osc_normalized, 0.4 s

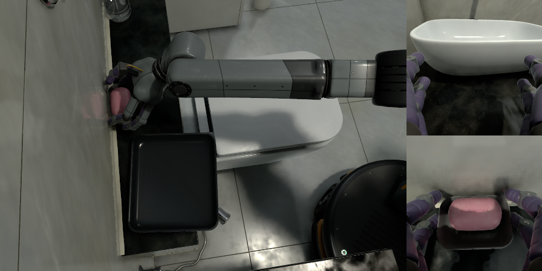R 321 -975 64, 50 -51 -70, -71 -70 1, 98, tips 22 -60 176, 22 58 176, -22 68 175, -22 -67 175. L 602 -46 276, 56 -82 -15, -83 -56 2, 151, tips 22 88 176, 22 -88 176, -22 -88 176, -22 88 176. Camera 511 -561 899, -28 -20 -94, -60 80 1

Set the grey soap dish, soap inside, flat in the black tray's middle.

[0.133, 0.394, 0.172, 0.000, 0.000, 0.000, -0.32, 0.000, 0.000, 0.000, 0.000, -0.007, 0.002, 0.000, -0.040, -0.004, 0.000, 0.038, -0.003, 0.000, 0.000, 0.000, 0.000, 0.000, 0.000, -1.00, 0.000, 0.000, 0.000, 0.000, 0.000, 0.000, 0.000, 0.000, 0.000, 0.000, 0.000, 0.000]
